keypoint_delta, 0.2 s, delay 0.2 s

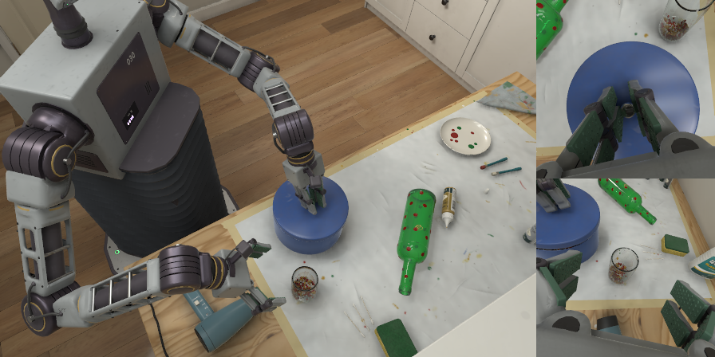R -28 844 295, 70 69 18, 24 0 -97, 112. L 79 881 506, 22 94 -26, -79 1 -62, 20. Camera 1018, -3 83 55, 100 4 0

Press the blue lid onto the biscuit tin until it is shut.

R500500500 L498508502515500512484501487
